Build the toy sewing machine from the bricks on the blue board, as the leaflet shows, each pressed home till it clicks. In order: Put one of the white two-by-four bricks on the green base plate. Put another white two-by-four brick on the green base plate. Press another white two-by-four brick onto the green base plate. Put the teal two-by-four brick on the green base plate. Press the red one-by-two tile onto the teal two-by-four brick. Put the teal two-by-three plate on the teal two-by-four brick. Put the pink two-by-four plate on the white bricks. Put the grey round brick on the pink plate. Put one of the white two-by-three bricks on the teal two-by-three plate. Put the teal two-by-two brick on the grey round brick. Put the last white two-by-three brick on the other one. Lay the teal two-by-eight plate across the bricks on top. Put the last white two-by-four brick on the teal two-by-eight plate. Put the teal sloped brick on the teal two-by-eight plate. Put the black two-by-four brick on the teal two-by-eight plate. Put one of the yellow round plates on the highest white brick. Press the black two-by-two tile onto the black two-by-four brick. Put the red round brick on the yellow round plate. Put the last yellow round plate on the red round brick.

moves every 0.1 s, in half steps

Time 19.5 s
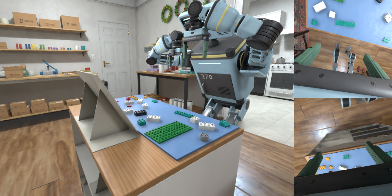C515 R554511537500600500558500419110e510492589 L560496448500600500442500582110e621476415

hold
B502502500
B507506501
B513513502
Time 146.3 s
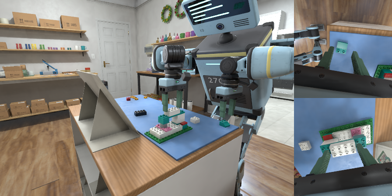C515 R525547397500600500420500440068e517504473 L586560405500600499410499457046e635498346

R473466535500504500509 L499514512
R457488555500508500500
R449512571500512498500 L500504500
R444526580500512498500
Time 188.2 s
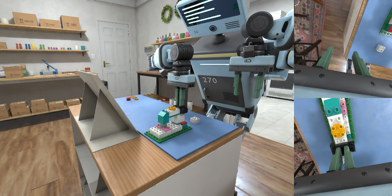C515 R535546404500600500439500580008e513501478 L583530373500600500440500580049e656491352

R500520500
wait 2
R500502500
R496490504
R482476526
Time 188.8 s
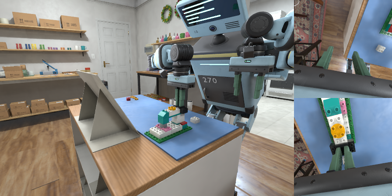C515 R534546405500600500439500580008e513501478 L583530373500600500440500580049e656491352

R469470553500498500538
R455486577
R447504590
R445514592502498500500
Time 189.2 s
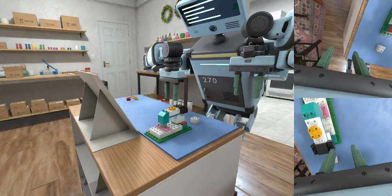C515 R525542419500600500439500579046e503501492 L583530373500600500440500580049e656491352

R445514594502496500500
R445514594500496498500
R445514594
R445516594502498500500
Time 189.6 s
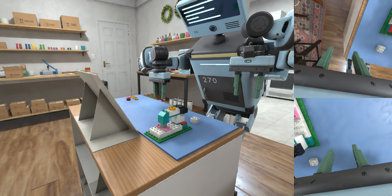C515 R514546440500600499437501578046e495504514 L583530373500600500440500580049e656491352

R445514592502496500500
R445514592
R445514594502498500500
R445514594502498500500e504498598
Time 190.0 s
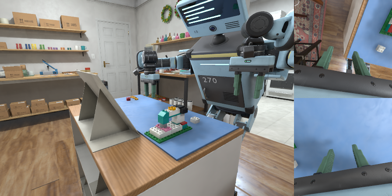C515 R502549460500600500435500576046e492506536 L583530373500600500440500580049e656491352

R445514594500496500500
R445514594
R445516594502498500500
R445514592502498500500
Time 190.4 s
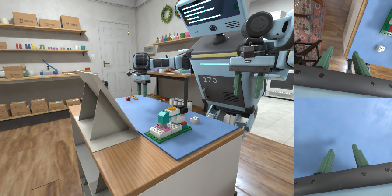C515 R490552480500600500434500575046e496506556 L583530373500600500440500580049e656491352

R445514592500496500500
R445514594
R445514594500498500500
R445514594502498500500
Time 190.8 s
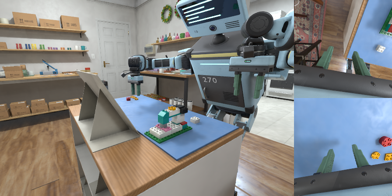C515 R478555500500600500432501573046e502506573 L583530373500600500440500580049e656491352

R447514592502498500500
R447514590500496502500
R448514588
R457516575
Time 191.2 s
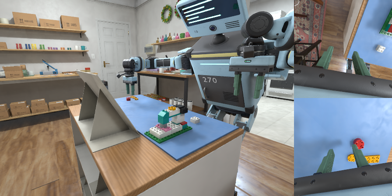C515 R466558519500600500430500572046e509505584 L583530373500600500440500580049e656491352

R468518558502500500500
R481520532
R491520513
R498512504
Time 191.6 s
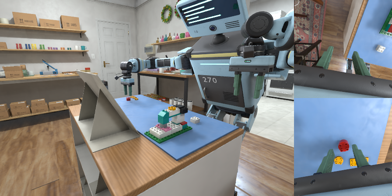C515 R462562527500600500430500572046e511505586 L583530373500600500440500580049e656491352

hold
R500500500
hold
R500502500500498500500
R502512500
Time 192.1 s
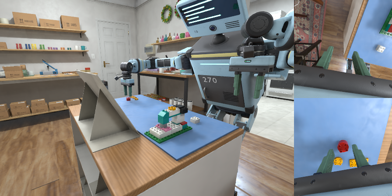C515 R461563528500600500430500571046e511505587 L583530373500600500440500580049e656491352

R502522502500498500500
R500528502
R500526500
R500520500
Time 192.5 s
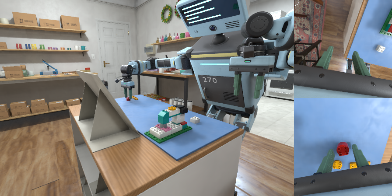C515 R462568528500600500429500571046e511506586 L583530373500600500440500580049e656491352

R500510500
R500504500
hold
R500500500500500500460
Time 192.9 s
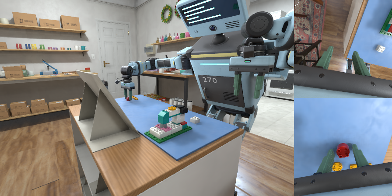C515 R462569528500600500429500571046e511506586 L583530373500600500440500580049e656490352

R500500500500500500460
R500500500500500500461
hold
R500498500
R500486498
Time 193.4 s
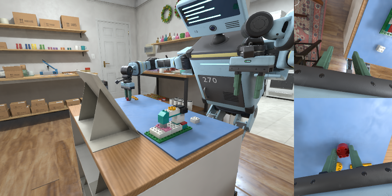C515 R462569528500600500429500571030e511506586 L583530373500600500440500580049e656491352

R503472494
R515462470
R528458443500502500500e482490480
R538466418e472494465
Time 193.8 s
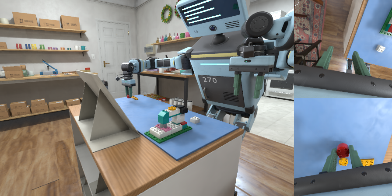C515 R465562522500600500430500571030e510505584 L583530373500600500440500580049e656491352

R545474405500502500500
R548482401500504498500
R546480401
R547480403500502500500
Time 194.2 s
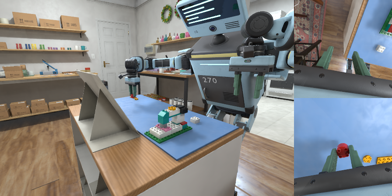C515 R475557501500600500431500573030e502506573 L583530373500600500440500580049e656491352

R549480403500502500500
R548482401498504500500
R548482401
R548480401500502500500e475492410
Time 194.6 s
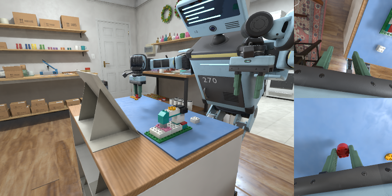C515 R485553480500600500433500574030e495507556 L583530373500600500440500580049e656491352

R548480401500502500500
R549480403500504500500
R547480403
R547480403498502500500
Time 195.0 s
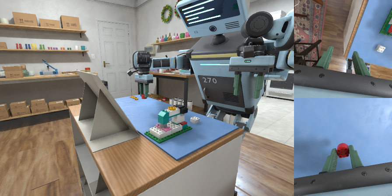C515 R496548459500600501434499576030e492505535 L583530373500600500440500580049e656491352

R548482401498502500500
R548482401498504500500
R548480401
R547480403500502500500
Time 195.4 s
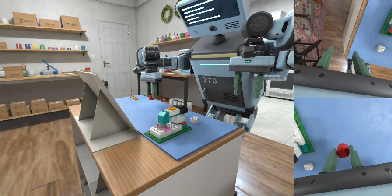C515 R506544437500600500436500577030e495504513 L583530373500600500440500580049e656491352

R547480403500502500500e534478400
R549480403498504500500
R549480403
R547482405500502500500
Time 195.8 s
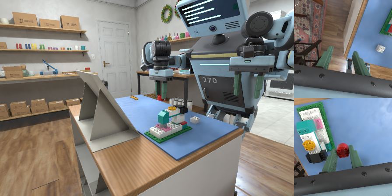C515 R517540416501600500438500578030e504499491 L583530373500600500440500580049e656491352

R545482407500502502500
R538490420498502502500
R530500437
R517510464
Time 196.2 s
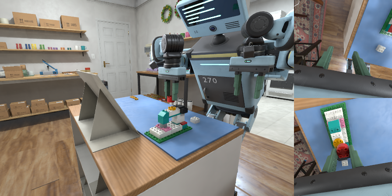C515 R525538399500600501439500579030e516496475 L583530373500600500440500580049e656491352

R507518487
R500514498
hold
hold
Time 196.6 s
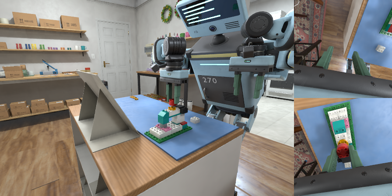C515 R526540397500600500439500579030e518498473 L583530373500600500440500580049e656491352

hold
R494502499500502500500
R492506499
R494508499500502500500
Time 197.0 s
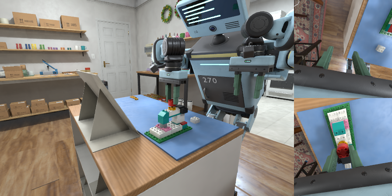C515 R525541397500600500440500580030e518498473 L583530373500600500440500580049e656491352

R498508500
R500506500
R500508500
R500508500
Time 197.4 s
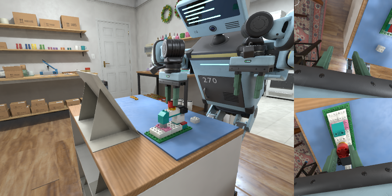C515 R525543397500600500440500580030e518499473 L583530373500600500440500580049e656491352

R500508500
R500512500
R500518500
R500520500
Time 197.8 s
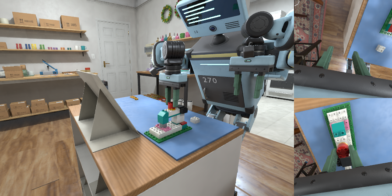C515 R525544397500600500440500580030e517499474 L583530373500600500440500580049e656491352

R500520500
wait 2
R500512500
R500504500
R500502500
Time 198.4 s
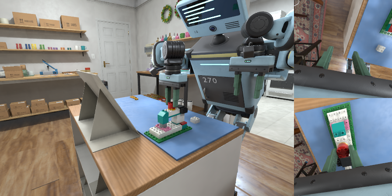C515 R525544397500600499440500580030e517499474 L583530373500600500440500580049e656491352

R500502500502500500510
R500500500502500500507
hold
hold
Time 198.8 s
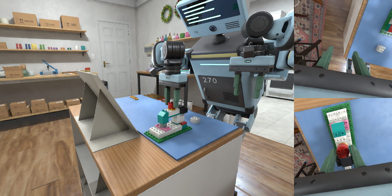C515 R525544397500600500440500580037e518499473 L583530373500600500440500580049e656491352

R500498500
R500486500
R498474504
R490464525500502500500
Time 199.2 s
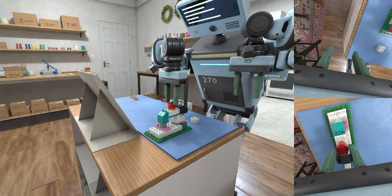C515 R525540398500600500440500580037e518498473 L583530373500600500440500580049e656491352

R481466552500502500508
R472484579500504500500
R465508596500506498500
R464520602500506498500
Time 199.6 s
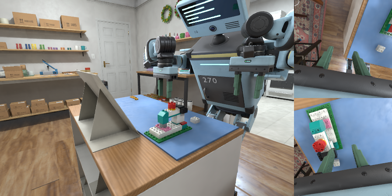C515 R518538416500600500443500582045e506498488 L583530373500600500440500580049e656491352

R464520604502506500500
R464520604502506500500
R464520604
R464520604502504498500
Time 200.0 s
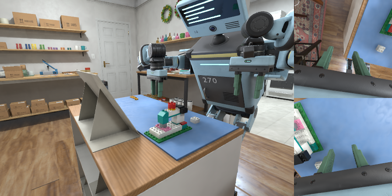C515 R510542438500600500446500584045e496502509 L583530373500600500440500580049e656491352

R464520604502506498500
R464520602502506500500
R464520602502506500500
R464518602500506500500e501504608
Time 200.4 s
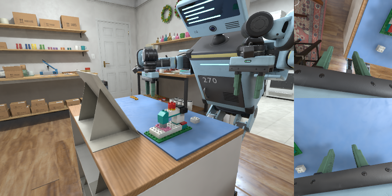C515 R502546460500600500450500586045e492505532 L583530373500600500440500580049e656491352

R464518604500506500500e509500608
R464518604502506500500e515502607
R464520604502506498500e523504604
R464520602e531504605
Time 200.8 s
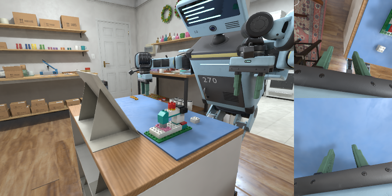C515 R495550482500600500454500589045e495506556 L583530373500600500440500580049e656491352

R462518602500504500500e536496597
R464520602500506500500
R464518602500506500500
R464518602502506500500
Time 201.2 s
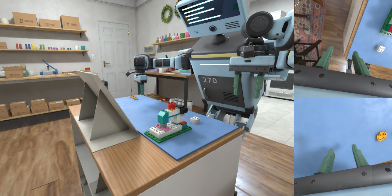C515 R487555504500600500457500590045e504505577 L583530373500600500440500580049e656491352

R464518602502506502500
R464518600500506502500
R465518596500506500500
R472520583
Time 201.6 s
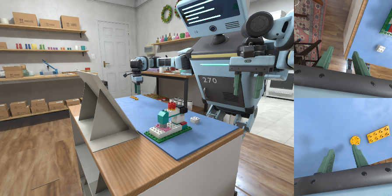C515 R479559525500600500461500592045e516503591 L583530373500600500440500580049e656491352

R478522564502502500500
R488522537
R495520515
R498512504
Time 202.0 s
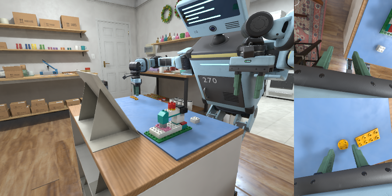C515 R477563532500600501461500592045e520502596 L583530373500600500440500580049e656491352

hold
hold
hold
R500514498
R500528498
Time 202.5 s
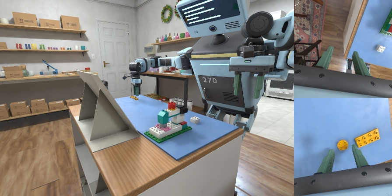C515 R477564532500600501461499592045e520502596 L583530373500600500440500580049e656491352

R500532498
R500528500
R500522500
R500514500
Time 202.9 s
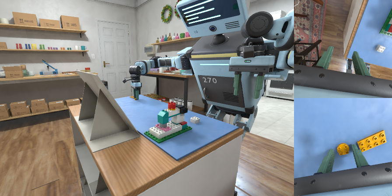C515 R477570532500600501462499592045e519503595 L583530373500600500440500580049e656491352

R500506500
R500502500
R500502500500500500460
R500502500500500500460
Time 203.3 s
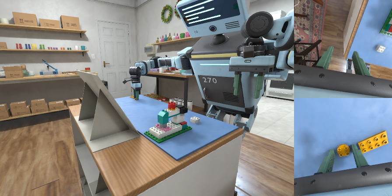C515 R477571532500600501462499592038e519503595 L583530373500600500440500580049e656491352

R500500500500500500462
hold
R500496500
R500486500
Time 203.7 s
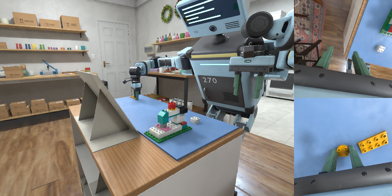C515 R477571532500600501462499592030e519503595 L583530373500600500440500580049e656491352

R503474494
R511462469500498500500
R520456442500496500500
R528462417500496500500
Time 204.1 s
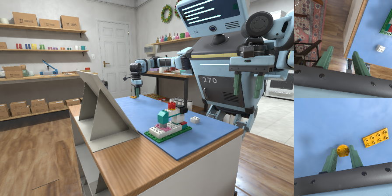C515 R479564526500600500460499592030e517503593 L583530373500600500440500580049e656491352

R533472404500496500500e450512445
R536476398500494500500e447506437
R536476398500494500500
R536478398500494500500
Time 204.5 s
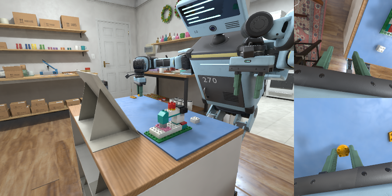C515 R487558504499600501457499590030e506505579 L583530373500600500440500580049e656491352

R536478398498496498500
R536476398498496498500
R536476398500494500500
R536478398500494500500
